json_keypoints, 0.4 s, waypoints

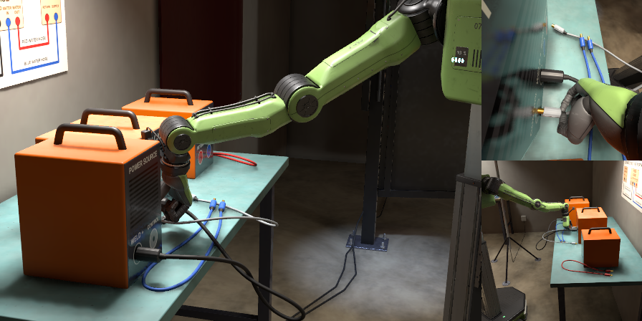R 628 -428 33, 57 -10 -82, -81 -22 -54, 0, tips 14 38 106, 20 55 109, 6 45 62, -10 43 55. Base. Camera 1368 856 588, -59 -77 -27, -80 60 1
{"arm": {"points": [559.9, -415.7, 130.7, 636.5, -425.5, 38.3, 620.2, -429.9, 27.5], "thumb": [14.4, 38.0, 105.8], "index": [19.9, 54.5, 109.3], "middle": [6.2, 45.1, 62.3], "ring": [-10.1, 43.1, 55.3]}, "base": [0.0, 0.0, 0.000]}

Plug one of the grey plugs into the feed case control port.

{"arm": {"points": [559.1, -414.9, 130.5, 636.1, -424.8, 38.5, 619.9, -429.1, 27.5], "thumb": [18.8, 49.2, 99.4], "index": [21.2, 41.1, 100.1], "ring": [-10.1, 43.1, 55.4]}, "base": [0.0, 0.0, -0.001]}
